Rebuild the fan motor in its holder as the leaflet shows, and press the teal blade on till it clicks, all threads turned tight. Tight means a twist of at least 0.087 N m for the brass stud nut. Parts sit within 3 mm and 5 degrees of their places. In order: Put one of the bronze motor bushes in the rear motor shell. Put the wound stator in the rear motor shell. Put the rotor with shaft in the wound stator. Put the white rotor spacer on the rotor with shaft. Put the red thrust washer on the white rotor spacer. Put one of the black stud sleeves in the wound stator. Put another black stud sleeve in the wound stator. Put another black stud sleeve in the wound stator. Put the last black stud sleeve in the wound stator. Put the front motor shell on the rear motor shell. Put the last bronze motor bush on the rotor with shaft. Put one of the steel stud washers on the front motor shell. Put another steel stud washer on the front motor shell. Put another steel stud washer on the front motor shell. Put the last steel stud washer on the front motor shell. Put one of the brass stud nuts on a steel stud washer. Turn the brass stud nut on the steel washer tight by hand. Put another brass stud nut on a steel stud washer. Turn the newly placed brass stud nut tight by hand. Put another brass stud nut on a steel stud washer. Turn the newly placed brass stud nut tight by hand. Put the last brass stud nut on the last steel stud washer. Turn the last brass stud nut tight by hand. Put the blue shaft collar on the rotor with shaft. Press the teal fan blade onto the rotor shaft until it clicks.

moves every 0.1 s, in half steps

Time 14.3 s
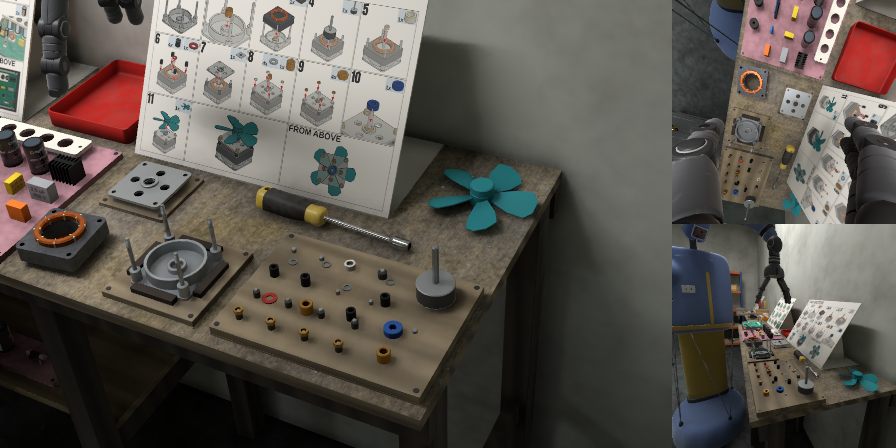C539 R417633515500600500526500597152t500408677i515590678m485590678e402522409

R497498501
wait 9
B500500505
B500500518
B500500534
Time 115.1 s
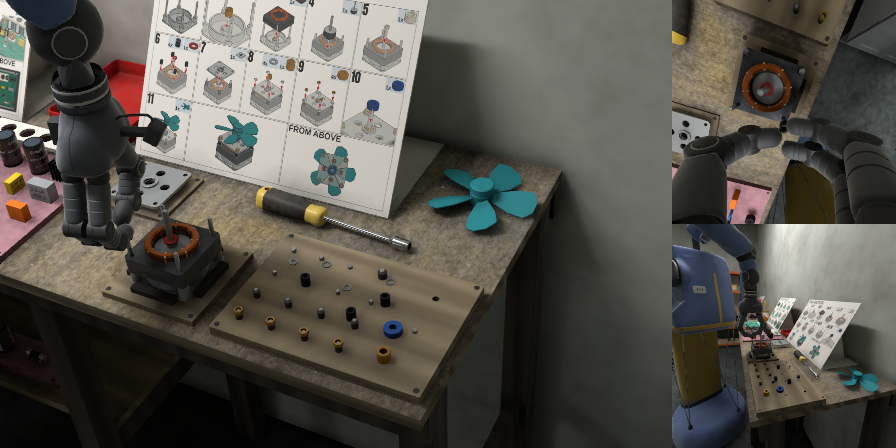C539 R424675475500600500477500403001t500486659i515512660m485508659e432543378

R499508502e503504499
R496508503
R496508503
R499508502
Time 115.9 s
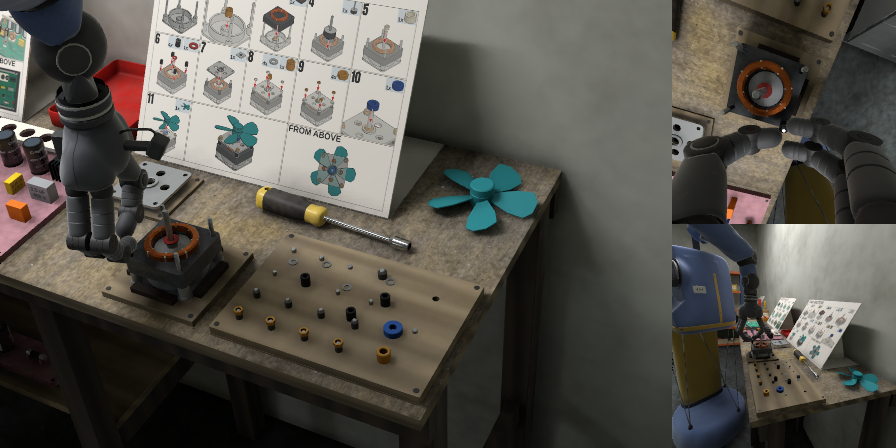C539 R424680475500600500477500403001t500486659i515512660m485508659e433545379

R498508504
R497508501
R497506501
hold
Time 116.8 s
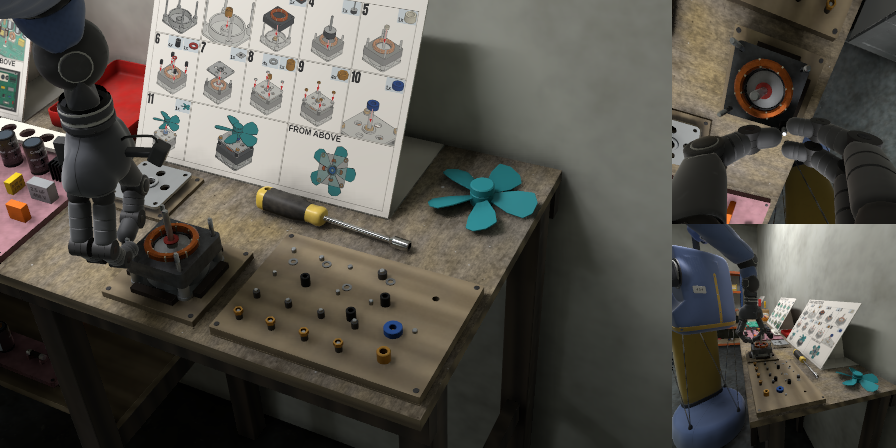C539 R424682475500600500477500403002t500486659i515512661m485508659e434547379

Rt500497500i500503500m500503500
Rt500496500i500505500m500507501
hold
Ri500502500m500505501
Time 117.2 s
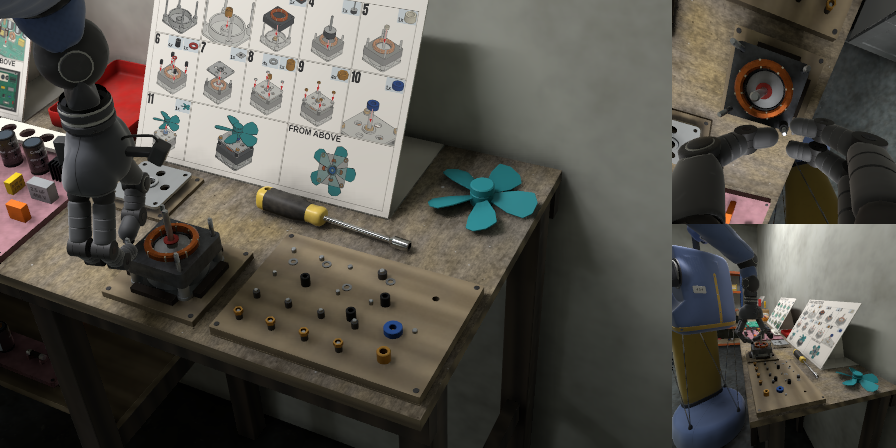C539 R424682475500600500477500403011t500482659i515516661m485514660e434546379

Rt500500499
R497496501
R497480501m500501500
R499460502
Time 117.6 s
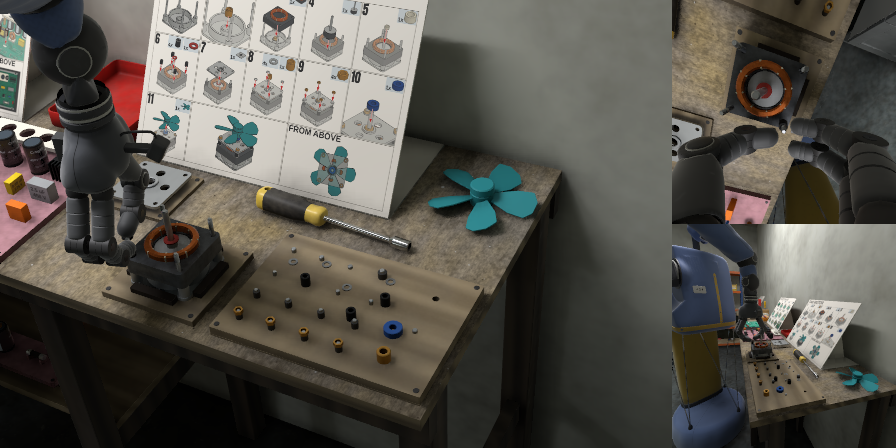C539 R424680475500600500477500403012t500482658i515517661m485516660e433546379

R509442500e480466482
R523436499t500499500i500502499m500502500e476464478
R555448496500502500500e481476476
R583468490i500501500e491492479
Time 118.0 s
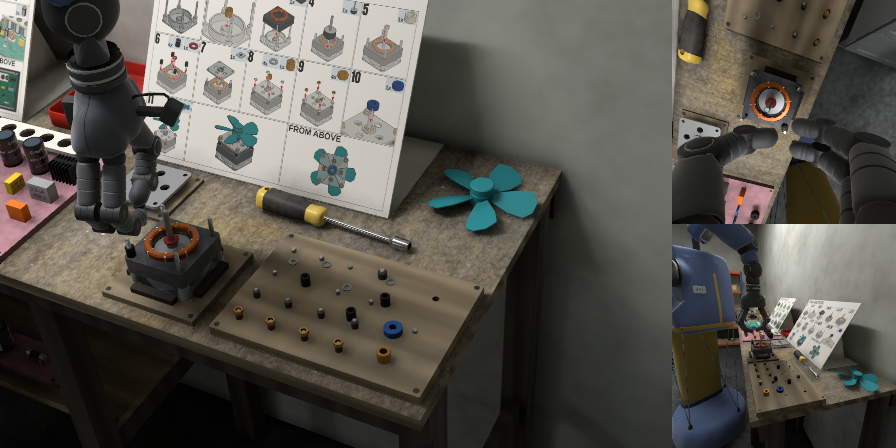C539 R433668474500600500476500403014t500481658i515518660m485518660e429538375

R602486487499502502500e500506487
R610500487e506516494
R611508488498502499500e511520501
R608514486499504497500e513522505
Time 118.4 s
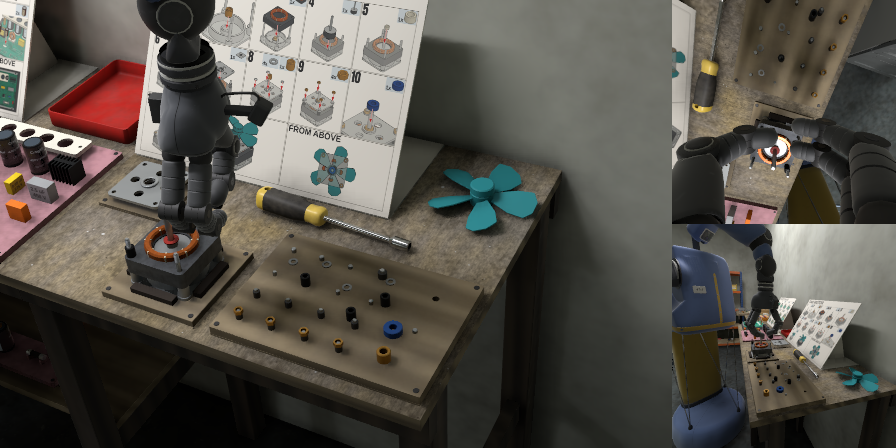C539 R457668471499600500475500403014t500481658i515518660m485518660e430541374

R601524487e517526511
R587534491e520532513
R566544492e522536514
R543548496e519536511
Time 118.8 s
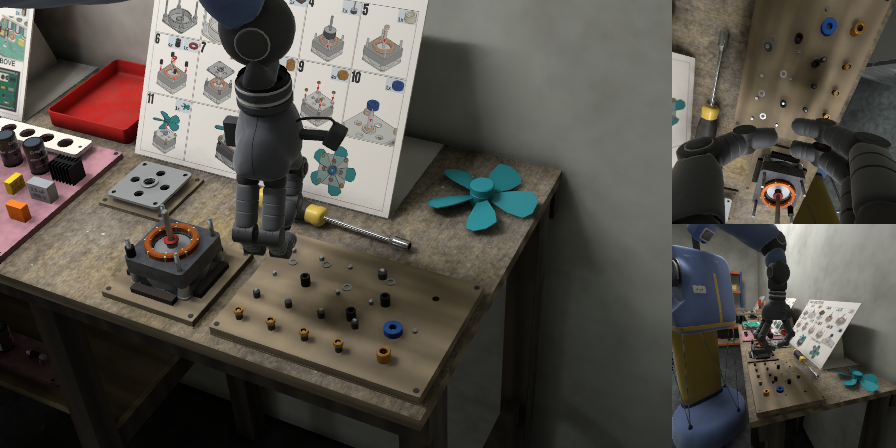C539 R474676468499600500474500403014t500481658i515518660m485518660e433546376

R523544499e516532509
R509534500
R502522501
R499518502501502498500
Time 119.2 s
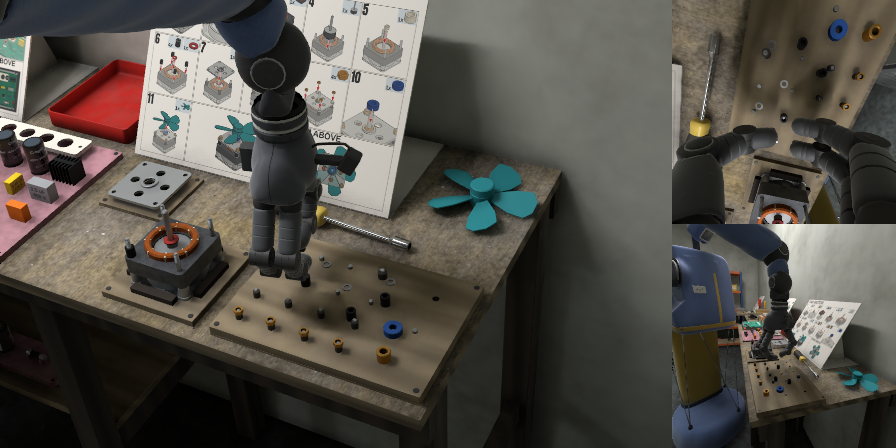C539 R477683468500600500474500403014t500481658i515518660m485518660e436551378

R499512502
R499506502
R496502503
R496502503
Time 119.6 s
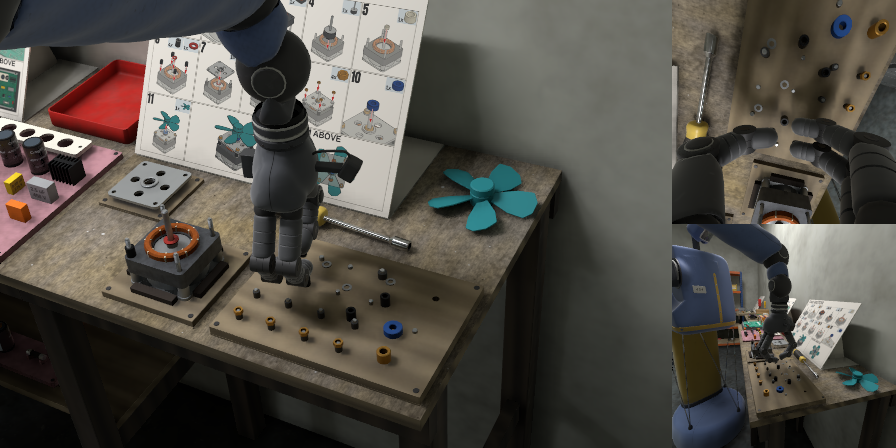C539 R477685468500600500473500404014t500481658i515518660m485518660e436553378

hold
hold
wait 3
R499506502
R499516502
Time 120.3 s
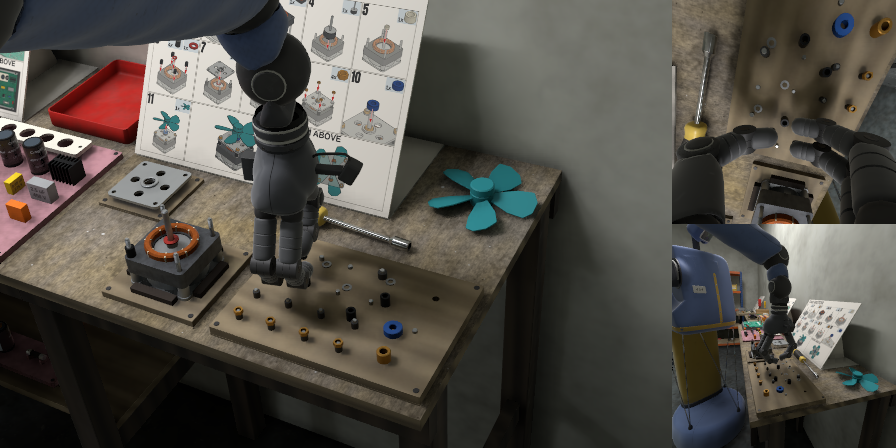C539 R477687468500600500473500404014t500481658i515518660m485518660e437554378

R497518501
R497514501
R497508501
R497504501
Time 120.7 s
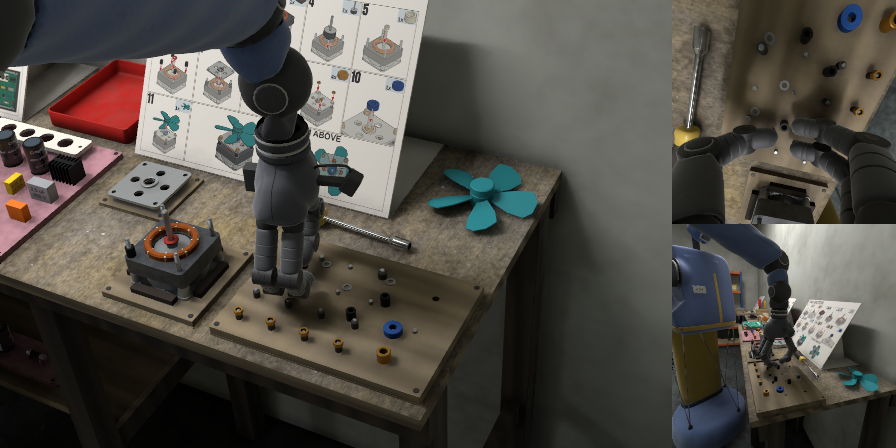C539 R477690468500600500473500404014t500481658i515518660m485518660e438556378

R499502502
hold
hold
R497498501t500504500i500496500m500496500
Rt500505500i500495500m500495500
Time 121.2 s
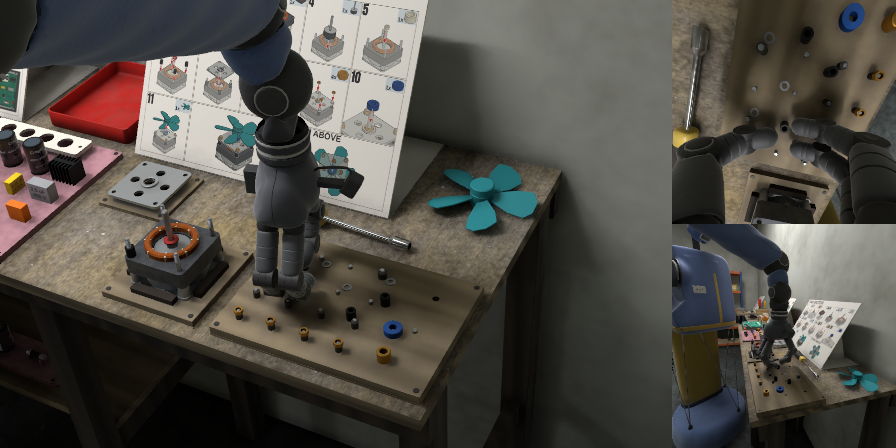C539 R477691468500600500473500404013t500482658i515517660m485518660e438556378

Ri500495500m500495500
Rt500504501i500495500m500495500
Ri500495500m500495500
Rt500499500i500499500m500495500
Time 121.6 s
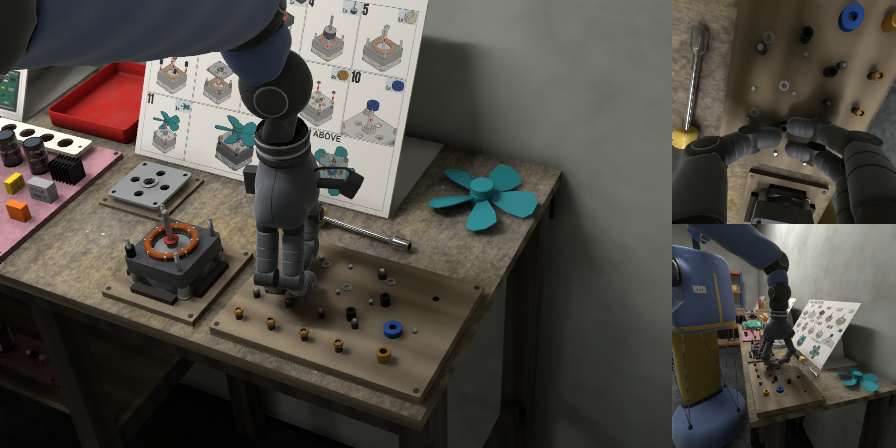C539 R477691468500600500473500404003t500486659i515512661m485511660e438556378

Rt500500499i500499499m500499500
Rt500502498i500497498m500500499
Rt500503498m500500499
hold
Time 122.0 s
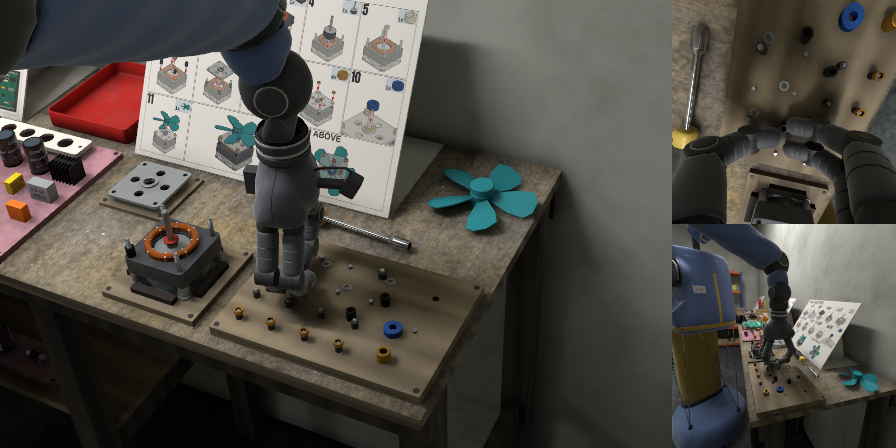C539 R477691468500600500473500404002t500486659i515512661m485510660e438556378

hold
R498488504
R498476504
R496464503
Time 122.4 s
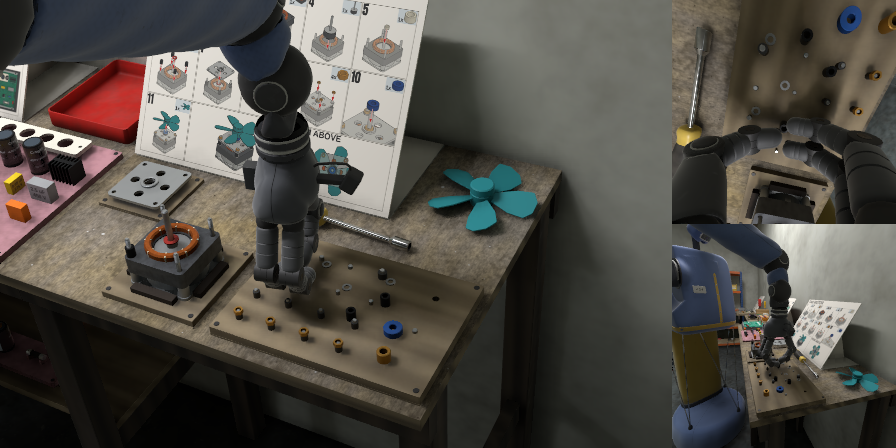C539 R477689468500600500473500404002t500486658i515512661m485509659e437555378

R494452503498502499500
R483436511500508500500e486466501
R468426521500516500500
R446432532500526500500
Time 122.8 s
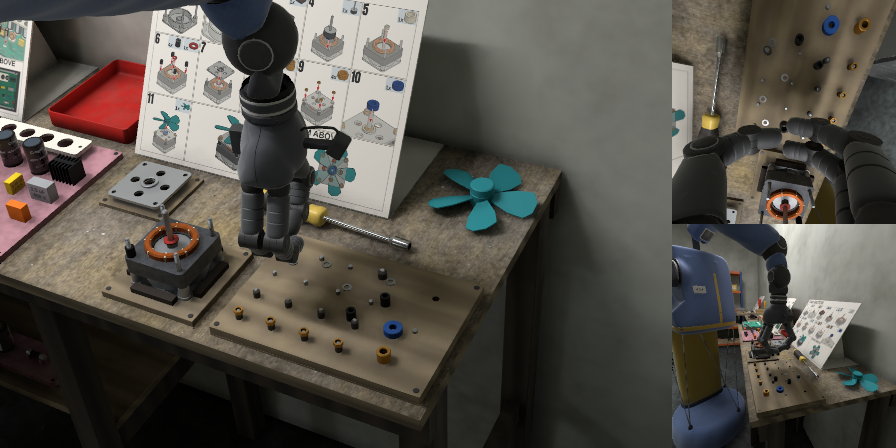C539 R474676470501600501467501406002t500486658i515512661m485509659e434548377

R431448540499532502500
R422470547499538502500
R418484551499540502500
R415490552499540502500e507500529
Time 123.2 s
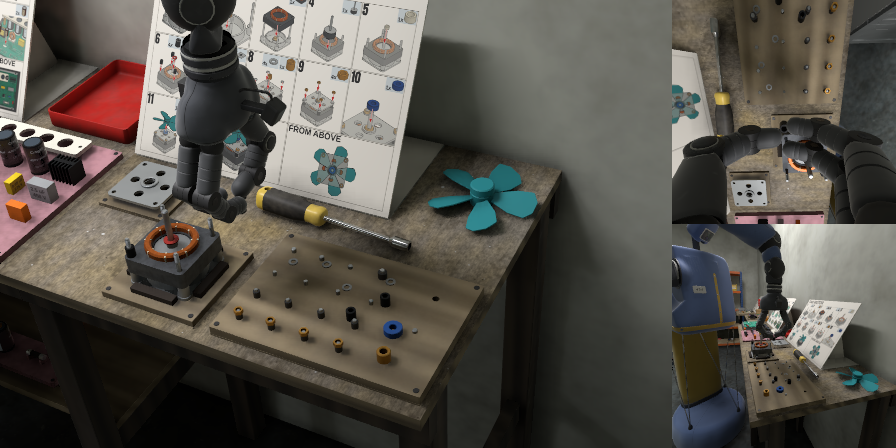C539 R457669479500600500443501418002t500486658i515512661m485509659e433545380

R418490546499540502500
R423492545500538500500
R431494540500534500500
R442498535499528502500
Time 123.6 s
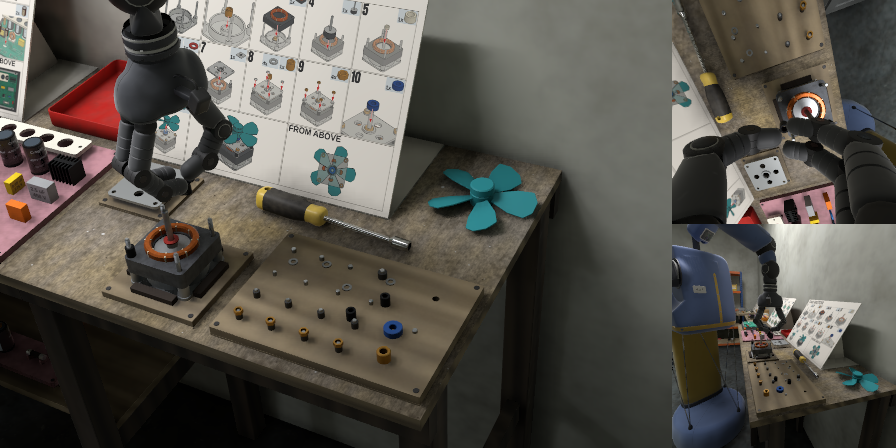C539 R441667488501600500422501437002t500486658i515512661m485509659e435545386

R452500529499522502500
R465506522500516500500
R476510514502510501500
R485512508501506503500
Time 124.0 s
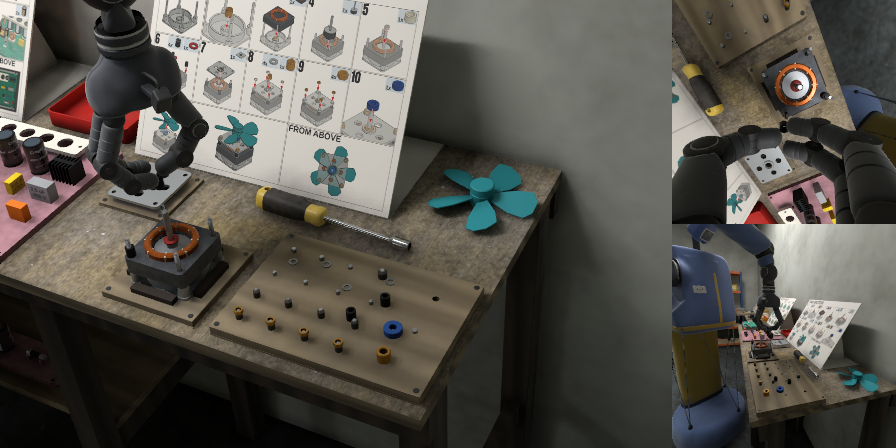C539 R433669493500600500415500448002t500486658i515512661m485509659e436547391

R491512504e504508505
R495510504
R498506504t500502500i500496498
hold
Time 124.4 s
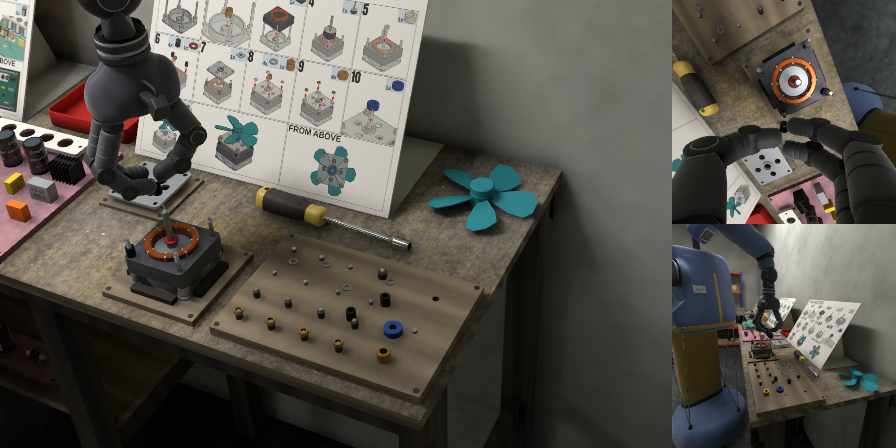C539 R433671493499600500414499449002t500486659i515512661m485509659e437548392

R497500501
R497500501
hold
hold
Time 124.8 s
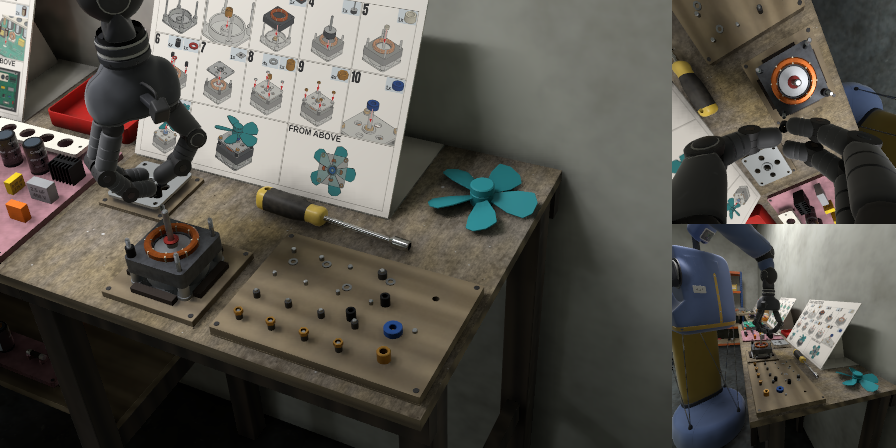C539 R433672493499600500414500449002t500486659i515512661m485509659e437548392

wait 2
R500498500
R502498496
R502500496
R499504497
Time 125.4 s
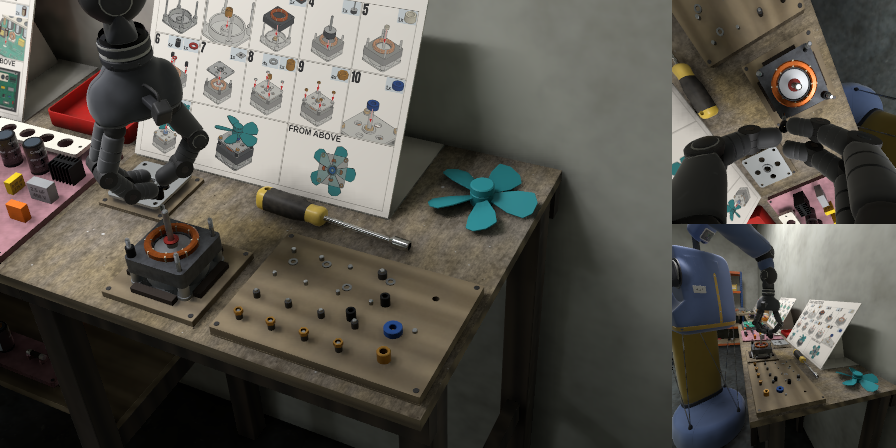C539 R433672492499600500414500449002t500486659i515512661m485509659e437548391

R498508499
R500508500
R499508502
R496508503
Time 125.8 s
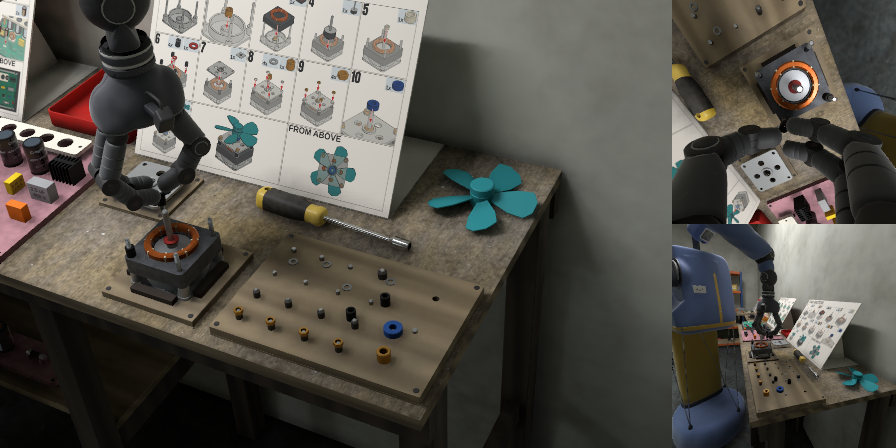C539 R433674492499600500414499449002t500486659i515512661m485509659e437550391

R496508503
R499508502
R499508502
R497510501
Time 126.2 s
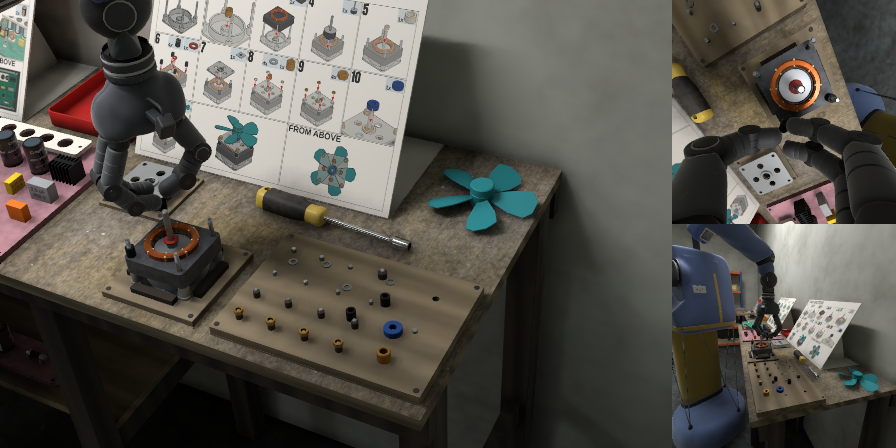C539 R433677492499600500414500449002t500486659i515512661m485509659e438551391

R497510501
R497508501
R497508501
R497508501
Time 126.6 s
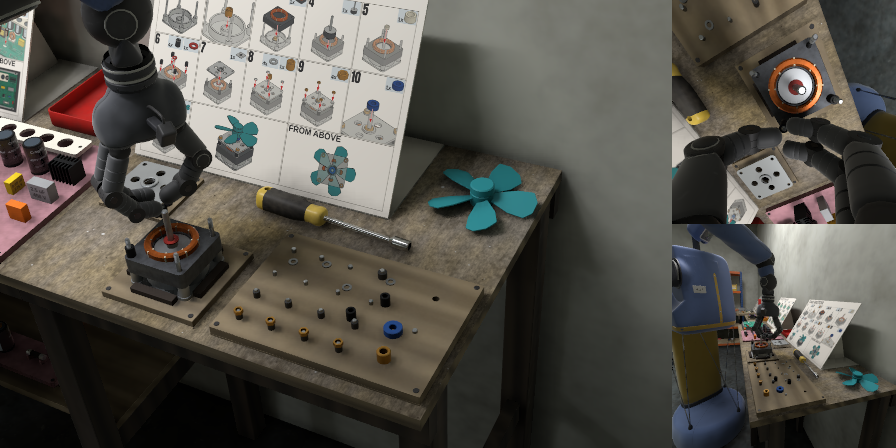C539 R433679492499600500414499449002t500486659i515512661m485509659e439553392

R499508502
R499508502
R499508502
R497508501
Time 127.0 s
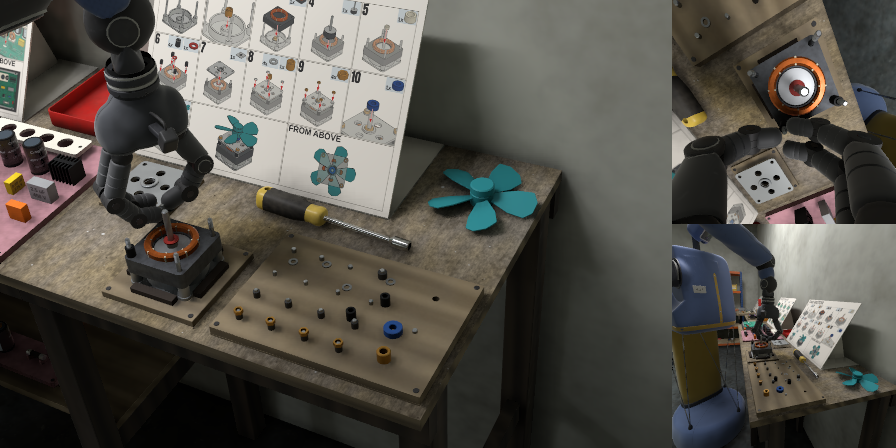C539 R433681492499600500414499449002t500486659i515512661m485509659e439555392

R497506501
hold
hold
R499498502
hold
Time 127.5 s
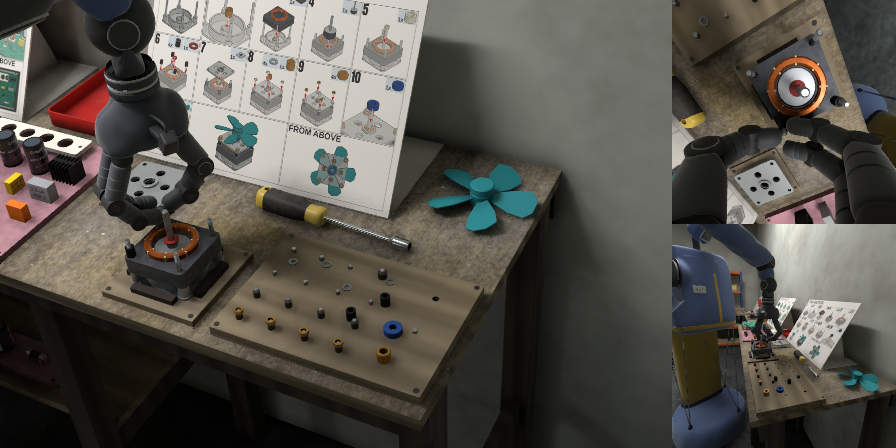C539 R434682492499600500414500449002t500486659i515512661m485509659e440555392

hold
R496498503
Rt500503498m500499500
hold
hold
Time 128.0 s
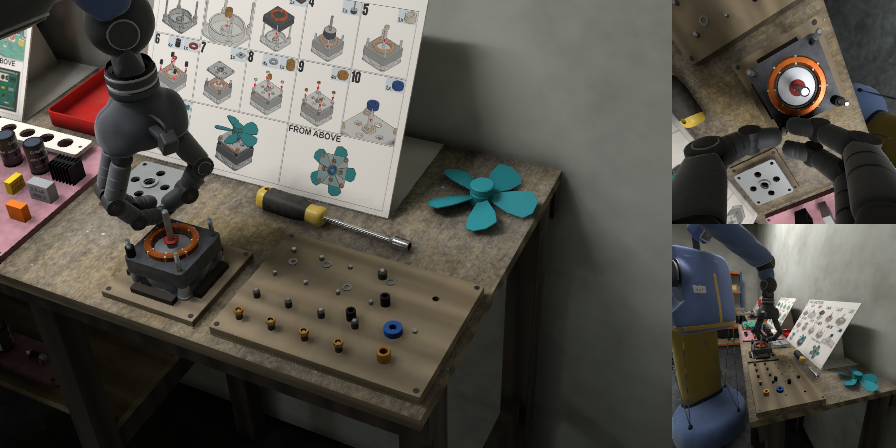C539 R433682492499600500414500449002t500486659i515512661m485509659e440555392

Rt500501499i500499499
R497496501t500499500i500501500m500501500
Rt500498500i500502500m500503500
Rt500496500i500503500m500505500
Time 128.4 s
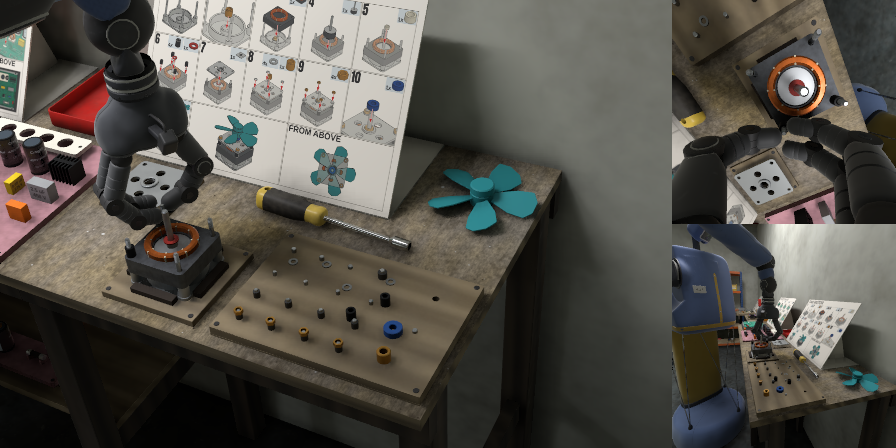C539 R433682492499600500414500449002t500486659i515512661m485509659e440555392

Rt500496500i500504500m500507501
hold
hold
Rt500500499i500501499
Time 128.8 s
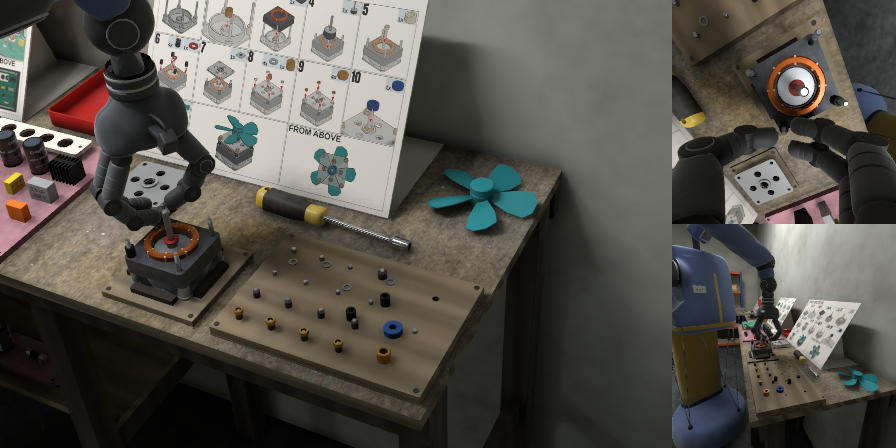C539 R433682492499600500414500449012t500482659i515516661m485516660e440555392

R499496502
R499482502
R499464502
R505448498499504497500
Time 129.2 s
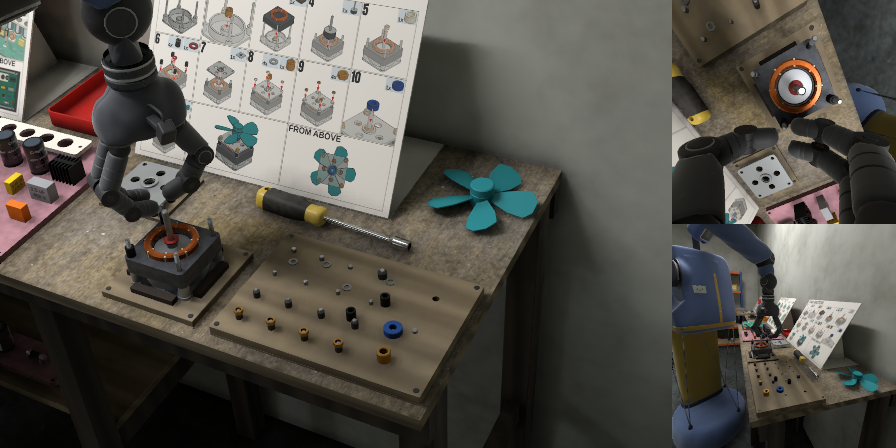C539 R434677492500600500414500449012t500482658i515517660m485516660e439553391

R517440493499508497500t500498500i500501500m500502500
R539452483500514500500
R566472470499522502500t500499500e492494461
R584492459499528502500e496506461
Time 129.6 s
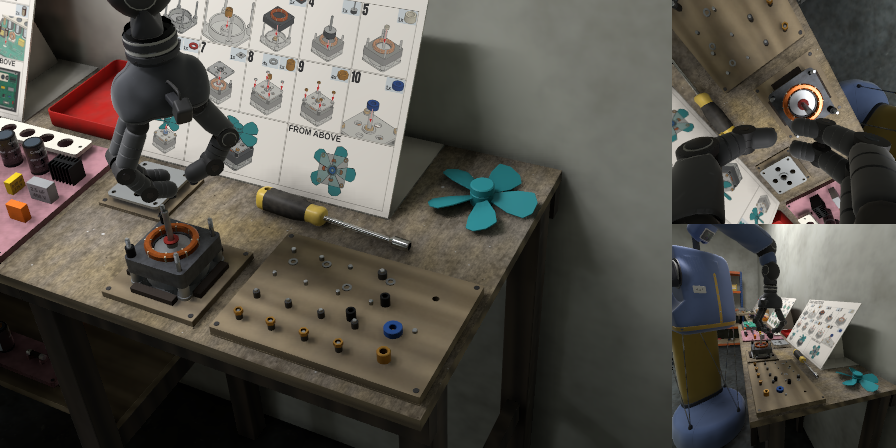C539 R442669488500600500409500458015t500480658i515518660m485518660e436548385

R590506456500530500500e501518464
R593514455499532497500e504524468
R593516455499532497500e504526475
R592514457499532497500
